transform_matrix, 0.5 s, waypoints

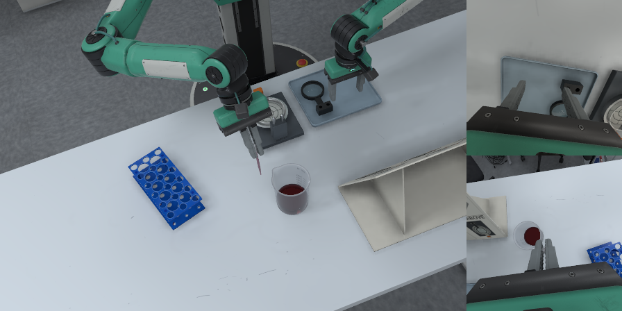R 776 -160 973, 44 11 -89, 19 -98 -3, 5. L 549 139 809, 0 0 -100, 10 -100 0, 68. Camera 1474 -258 1962, -58 4 -82, 24 96 -12
right matrix: 0.879 0.185 0.440 0.776 0.153 -0.982 0.109 -0.160 0.453 -0.029 -0.891 0.973; gripper: 0.005
left matrix: 0.995 0.095 0.002 0.549 0.095 -0.995 -0.003 0.139 0.002 0.003 -1.000 0.809; gripper: 0.068

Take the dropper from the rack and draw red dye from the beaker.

right matrix: 0.866 0.217 0.451 0.800 0.196 -0.976 0.093 -0.088 0.460 0.008 -0.888 0.973; gripper: 0.000
left matrix: 0.995 0.095 0.002 0.549 0.095 -0.995 -0.003 0.140 0.001 0.003 -1.000 0.808
